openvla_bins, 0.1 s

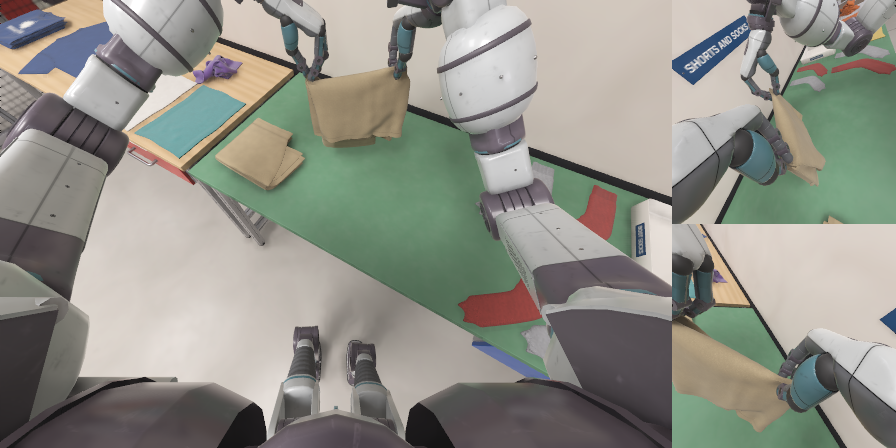R 161 -400 595, 0 45 89, -8 -89 45, 2, tips 22 52 151, 31 74 154, 5 74 154. L -73 -396 597, 0 46 89, -99 15 -8, 0, tips 14 -56 150, 31 -65 154, 6 -67 154. Base. Head 0 63. Camera 1514, 0 -45 -89

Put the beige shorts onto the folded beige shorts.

128 128 128 128 128 128 0 128 128 128 128 128 128 128 128 128 128 128 128 128 128 128 0 128 128 128 128 128 128 128 128 128 129 138 126 128 128
